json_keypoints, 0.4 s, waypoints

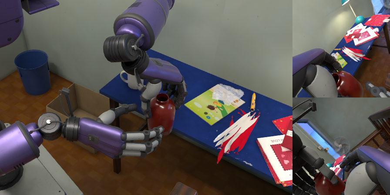R 612 420 200, 6 98 -17, 100 -6 0, 127, tips 26 5 217, 37 159 220, 7 159 219, -22 160 213, -47 156 191. L 623 499 220, 0 0 -100, -21 -98 0, 92, tips 26 -23 218, 37 -141 219, 7 -142 220, -21 -135 213, -48 -138 191. Camera 1274 -189 1132, -54 50 -67, 66 75 3
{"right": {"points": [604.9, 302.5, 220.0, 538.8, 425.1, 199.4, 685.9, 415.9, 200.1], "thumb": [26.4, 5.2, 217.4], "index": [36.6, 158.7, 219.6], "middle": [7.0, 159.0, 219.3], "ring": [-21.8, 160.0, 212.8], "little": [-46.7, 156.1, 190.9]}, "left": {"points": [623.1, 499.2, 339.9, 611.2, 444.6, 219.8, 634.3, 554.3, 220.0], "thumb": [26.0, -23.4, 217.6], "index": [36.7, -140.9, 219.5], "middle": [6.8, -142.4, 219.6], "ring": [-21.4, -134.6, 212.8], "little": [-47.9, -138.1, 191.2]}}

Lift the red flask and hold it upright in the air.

{"right": {"points": [606.0, 351.4, 211.4, 544.2, 474.3, 190.2, 684.9, 464.2, 190.9], "thumb": [26.4, 11.2, 217.4], "index": [36.6, 155.7, 219.6], "middle": [7.0, 155.0, 219.3], "ring": [-21.8, 156.0, 212.8], "little": [-47.7, 156.1, 190.9]}, "left": {"points": [622.9, 499.0, 342.0, 612.3, 451.5, 221.9, 632.5, 547.0, 222.0], "thumb": [27.9, -60.4, 211.5], "index": [36.0, -118.7, 217.3], "middle": [7.3, -128.9, 217.3], "ring": [-21.4, -134.4, 212.8], "little": [-47.9, -138.0, 191.2]}}
